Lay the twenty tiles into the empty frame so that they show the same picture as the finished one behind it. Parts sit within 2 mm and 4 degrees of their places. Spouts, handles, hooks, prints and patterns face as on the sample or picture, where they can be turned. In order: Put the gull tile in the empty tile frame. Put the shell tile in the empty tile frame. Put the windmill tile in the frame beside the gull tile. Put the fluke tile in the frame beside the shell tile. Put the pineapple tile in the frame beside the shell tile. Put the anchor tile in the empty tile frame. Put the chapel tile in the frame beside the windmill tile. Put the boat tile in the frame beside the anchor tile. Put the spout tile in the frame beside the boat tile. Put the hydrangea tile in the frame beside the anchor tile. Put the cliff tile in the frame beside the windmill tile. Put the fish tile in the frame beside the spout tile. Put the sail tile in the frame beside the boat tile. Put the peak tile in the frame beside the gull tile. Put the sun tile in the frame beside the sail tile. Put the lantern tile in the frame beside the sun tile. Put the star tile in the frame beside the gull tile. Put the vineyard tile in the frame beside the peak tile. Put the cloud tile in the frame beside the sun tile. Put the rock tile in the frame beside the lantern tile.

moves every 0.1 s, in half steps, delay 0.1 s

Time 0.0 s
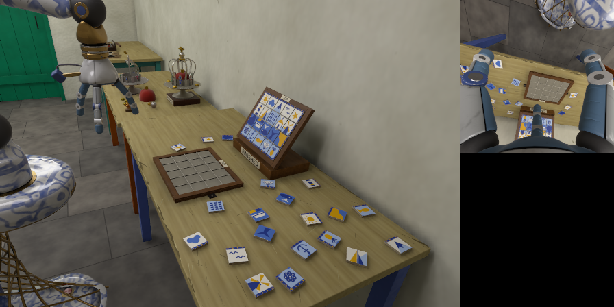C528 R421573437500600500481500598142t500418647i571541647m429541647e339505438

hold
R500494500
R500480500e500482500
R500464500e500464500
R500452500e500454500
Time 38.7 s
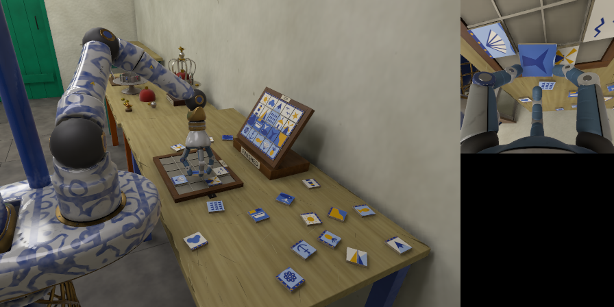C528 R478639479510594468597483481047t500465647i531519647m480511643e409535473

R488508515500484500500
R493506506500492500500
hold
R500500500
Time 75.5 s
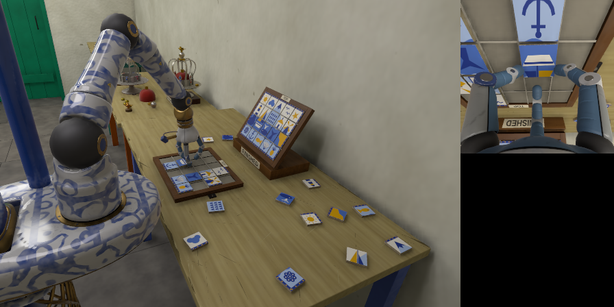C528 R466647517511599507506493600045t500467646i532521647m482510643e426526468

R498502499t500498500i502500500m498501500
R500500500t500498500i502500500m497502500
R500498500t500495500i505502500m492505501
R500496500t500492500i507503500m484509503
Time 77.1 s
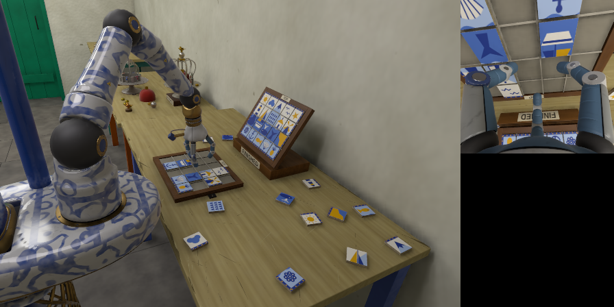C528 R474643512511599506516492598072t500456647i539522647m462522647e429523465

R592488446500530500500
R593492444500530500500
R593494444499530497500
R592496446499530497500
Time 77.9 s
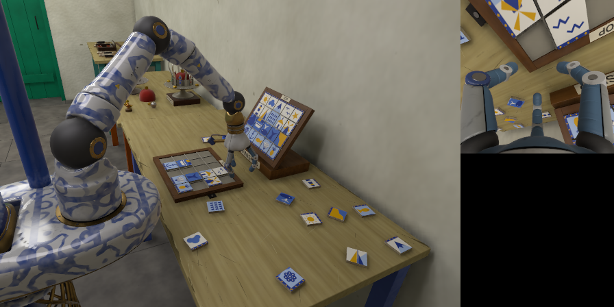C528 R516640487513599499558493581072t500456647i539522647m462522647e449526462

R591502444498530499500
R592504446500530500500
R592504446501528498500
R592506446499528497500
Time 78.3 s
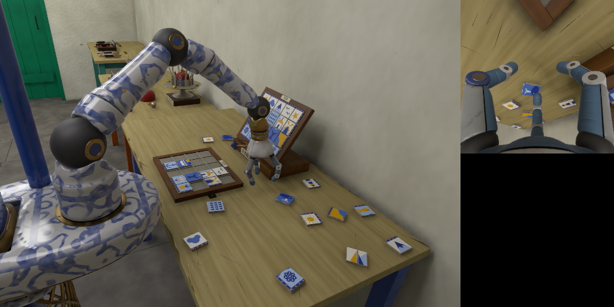C528 R536640475512599496575494566072t500456647i539522647m462522647e461532460

R585508450499526497500
R576510455501524498500
R560510462501518498500
R543510472500514500500
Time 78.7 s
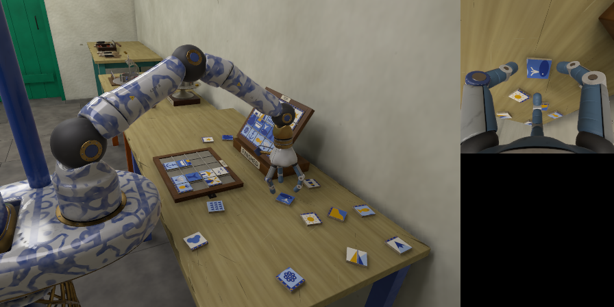C528 R553642465512599493585494551072t500456647i539522647m462522647e473541456

R526508484
R514506493
R505502498501502498500
hold
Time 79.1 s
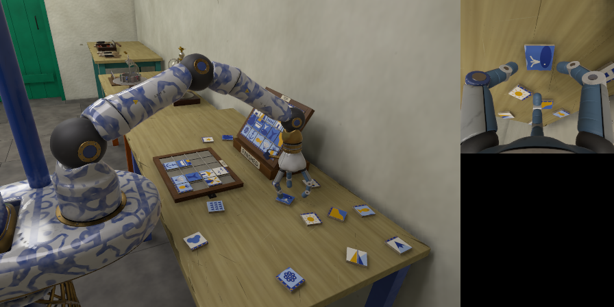C528 R558644462511599492588494547072t500456647i539522647m462522647e479546453

hold
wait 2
R505508498
R510518496e507522503
R513526494
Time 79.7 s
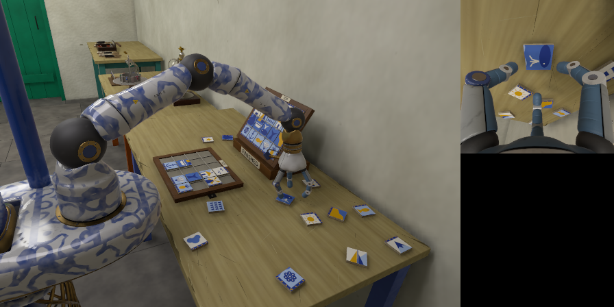C528 R558644462512599492588493547072t500456647i539522647m462522647e479547453

R513528494
R510524496
R505522498500502500500t500503500i497499500m502499500
R503514499t500508500i493496500m507496500
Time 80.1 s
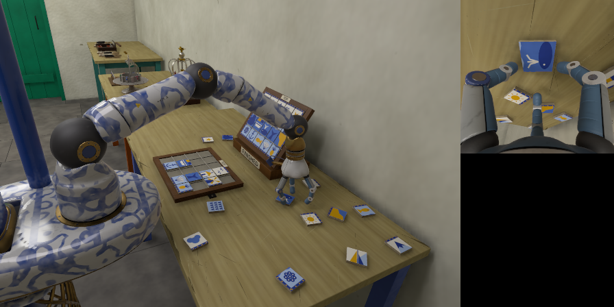C528 R561649461511599492588493547072t500456647i539522647m462522647e482552453

R501508498t500512500i489494500m510494500
Rt500512500i489494500m510494500
Rt500501499i498498499m502499499
R500502500t500503498i494494497m503498498
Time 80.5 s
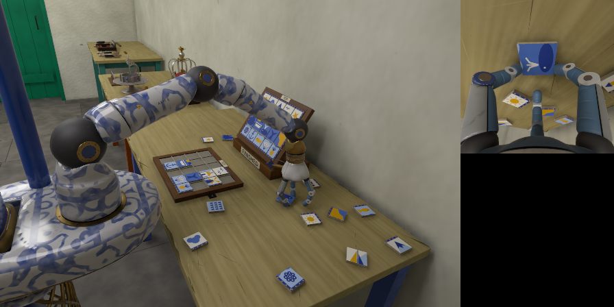C528 R561652460511599492589493546055t500465647i532520647m471517647e482554453

Rt500507497i491491496m506496497
hold
Rt500510498i490491497m507496498
R497498501500498500500
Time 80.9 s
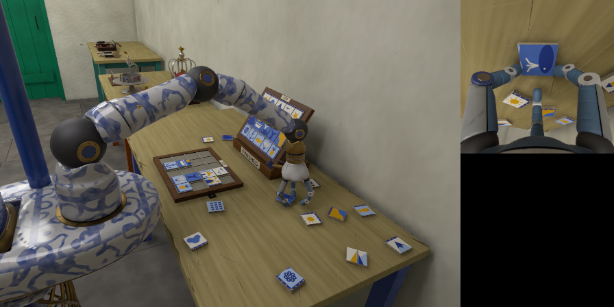C528 R561652460511599492589493546050t500464646i530520646m476514644e482554453

R491484505500494500500i491489497m502499500
R481472510500486500500
R463466518500472500500
R445468525500460500500
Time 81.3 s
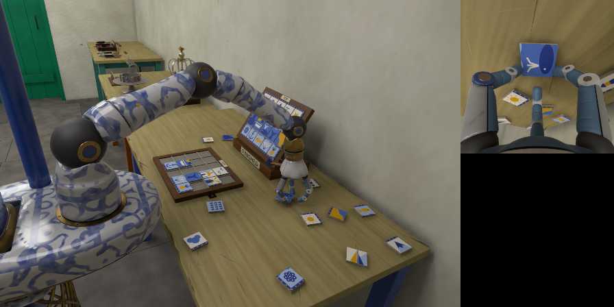C528 R559649461512599493586493550047t500465646i529520646m479512643e480551453

R434472532498452499500i493487497
R427478533498446499500
R424482534500444500500
R424484534500444500500
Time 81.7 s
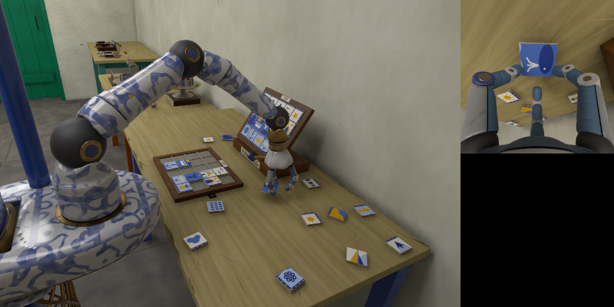C528 R546644468515599497564493576047t500465646i530520646m479512644e471537455

R424488534500444500500
R423490536500444500500
R423492536500442500500e468462489
R426492535500444500500
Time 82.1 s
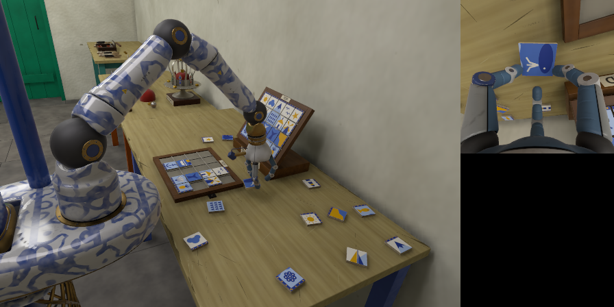C528 R532641474516599503533492594047t500465647i530519646m479512644e463525452

R426494535499444502500
R426494535499444502500
R426496535502444501500i493487497
R426498535502444501500
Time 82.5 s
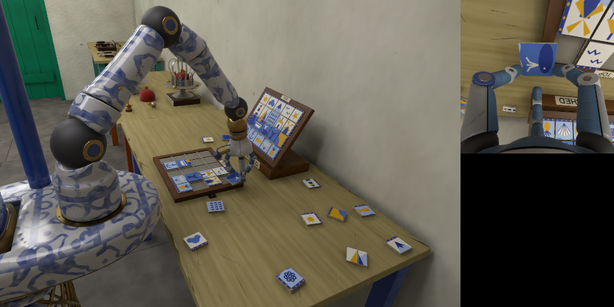C528 R514640483514599509486493599047t500465647i530519646m479512644e457519450

R426498535502444501500
R425498537502444501500
R423498536500444500500
R426500535500444500500
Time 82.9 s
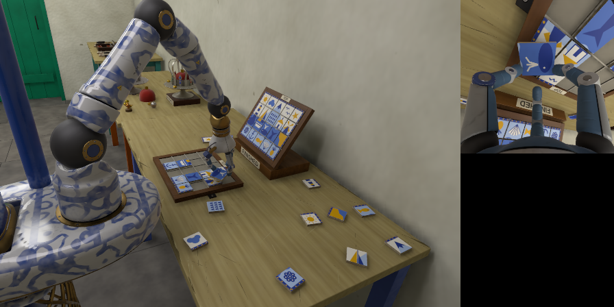C528 R498640491509598515447492585047t500464647i531518647m479512644e455515447

R426502535501442503500
R426502535501444503500e494498504
R426502535502444501500e490500509
R425504537502444501500
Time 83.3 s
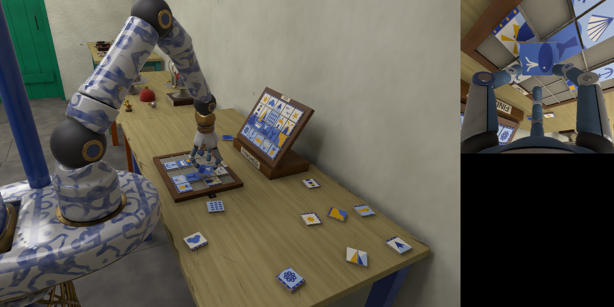C528 R482640499502598518418491556047t500464647i531518647m479512644e453514447

R433508534502448501500
R441508530501454503500
R452508524501464503500
R463508518500472500500
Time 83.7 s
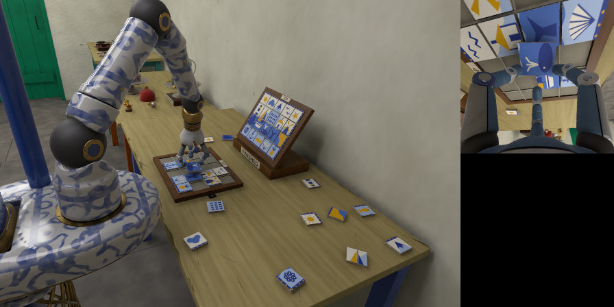C528 R467642506495598518403491521047t500464647i531518647m479512644e452515449

R477508510500482500500
R488506504
R497502501502498501500
hold
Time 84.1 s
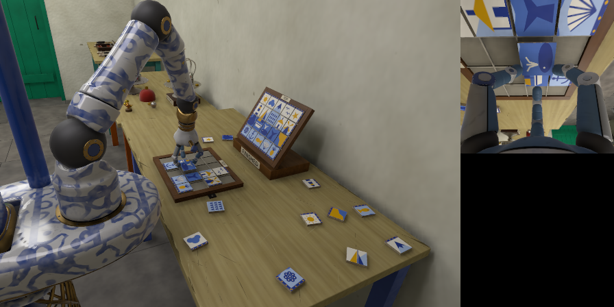C528 R461643509492598517401491507047t500464647i531518647m479512644e452517451

hold
hold
hold
R501506503491500494500
R502512507485502490500
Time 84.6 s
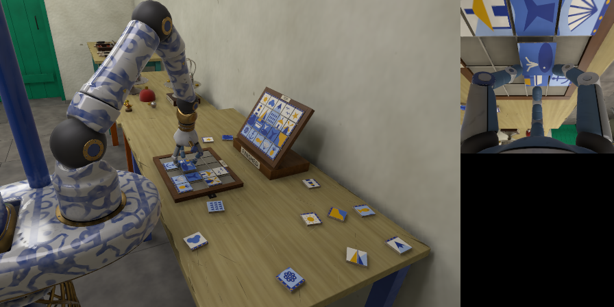C528 R462643509492598517401491506047t500464647i531518647m479512644e452517451

R502514507488502491500
R501514503t500507498i493492498
R503512497t500502499i498497499
R501508498t500499500i501500500
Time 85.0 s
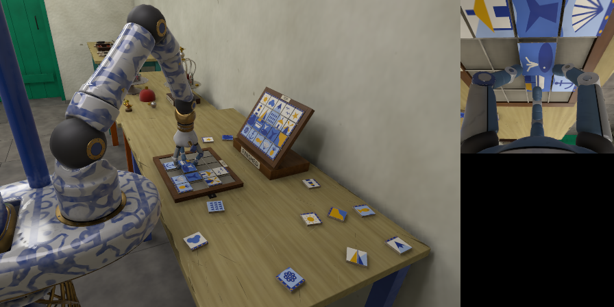C528 R462647509497599511400496508048t500464647i531519647m479512644e448519456

Rt500499500i501500500m499501500
R501502498t500498500i502500500m498501500
Rt500498500i502501500m497502500
R500498500t500495500i505502500m492504501
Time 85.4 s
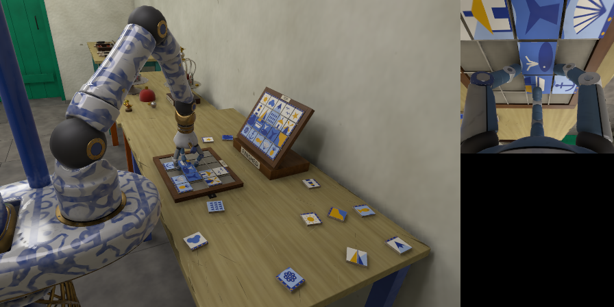C528 R462648509497599511400496508052t500462647i533520647m478512644e448520457

Rt500494500i506503500m487508502
R500496500t500496500i504502500m487507503
Rm491506502
Rm495503501
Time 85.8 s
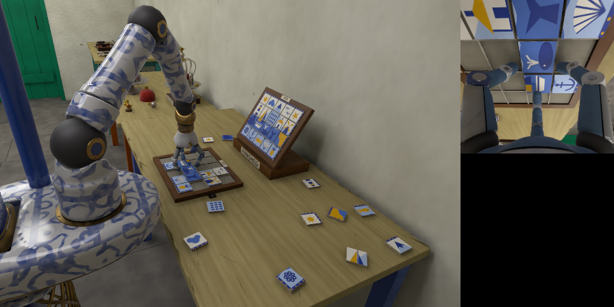C528 R462647509497599511400496508069t500456647i538522647m466520646e448520457

hold
hold
R507490488500502500500
R515480474500506500500
R528476455500514500500
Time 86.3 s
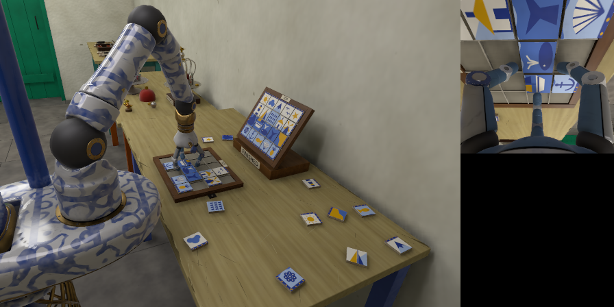C528 R463647509497599511400496508071t500456647i538522647m463522647e448519456

R541478439500520500500
R552482424500524500500m499500500
R555486414499526502500
R557490411499526502500e521478452
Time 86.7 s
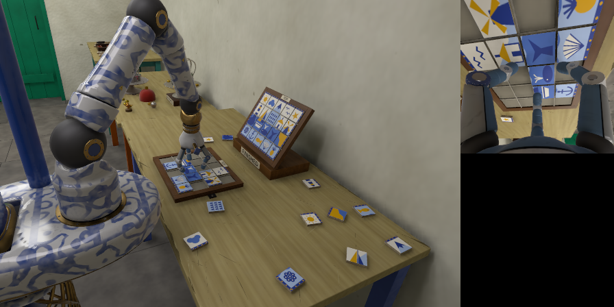C528 R471642496499599512402496521071t500456647i538522647m463522647e451513447

R559492411500526500500e518482454
R558492413500526500500e520484454
R559494411500528500500
R559496411500528500500
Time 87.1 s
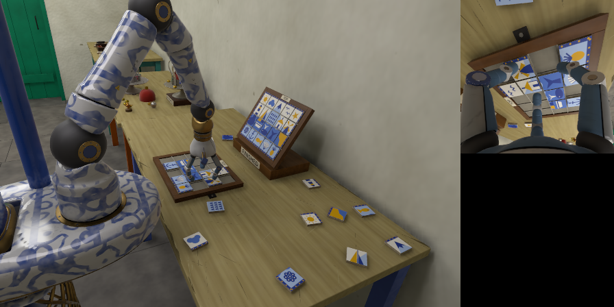C528 R483640478500599512408495540071t500456647i538522647m462522647e456509437

R559496411500528500500
R559496411500526500500
R559498411499526502500
R558498413500528500500
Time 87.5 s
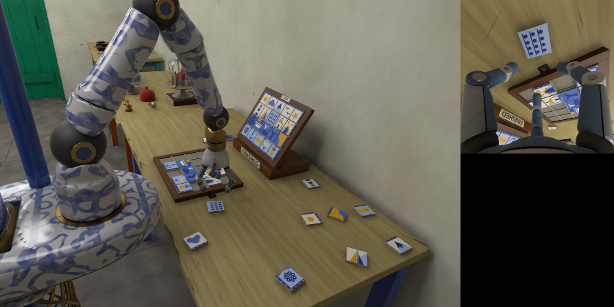C528 R496639459503599513418495557071t500456647i538522647m462522647e462507426

R558500413498528499500
R557500411498526499500
R559500411500526500500e523506464
R561500412500528500500e522510466
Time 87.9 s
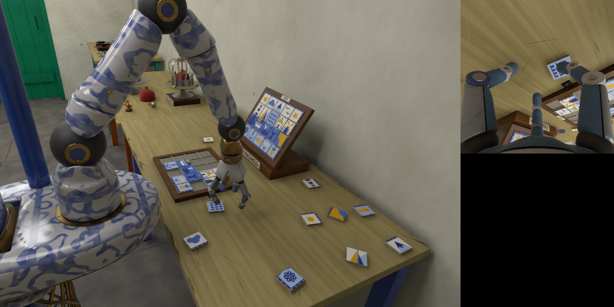C528 R508639440505599512431495572071t500456647i538522647m462522647e467507416

R560502414500528500500e522512466
R558502413500526500500
R559502411500526500500
R559502411501528498500
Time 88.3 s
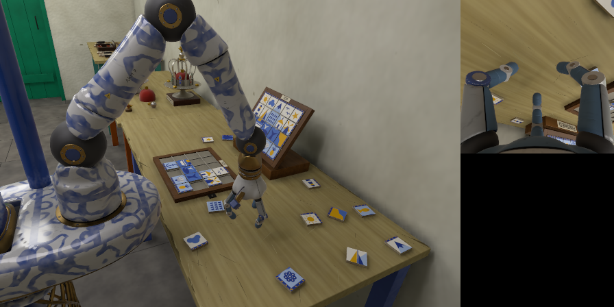C528 R521640421506599511447494584071t500456647i538522647m462522647e472510408

R559504411501528498500
R561504412499528497500
R559506416498526499500
R554508423500524500500
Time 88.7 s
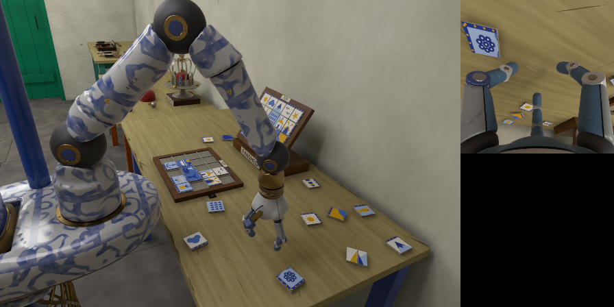C528 R534640402509599510465493593071t500456647i538522647m462522647e478514400

R550508429501522498500e528530479
R540508443501518498500
R531508459498514499500
R520508476498508499500
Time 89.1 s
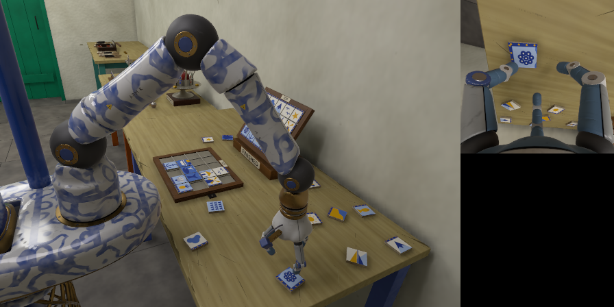C528 R544642388510599510480493598071t500456647i538522647m462522647e484521395

R509506488500504500500
R503502497
hold
hold
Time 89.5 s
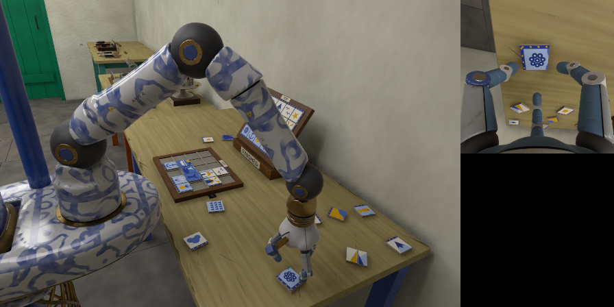C528 R547643384510599509484493599071t500456647i538522647m462522647e486523394

hold
hold
R506508502
R511518504
R513528505
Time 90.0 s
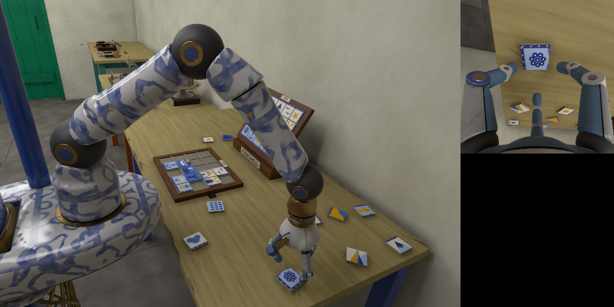C528 R548644384511599509484493599071t500456647i538522647m462522647e486524394

R513530505
R509528504
R506522502t500503500i497498500m502499500
R502516501t500508500i492495500m507496500
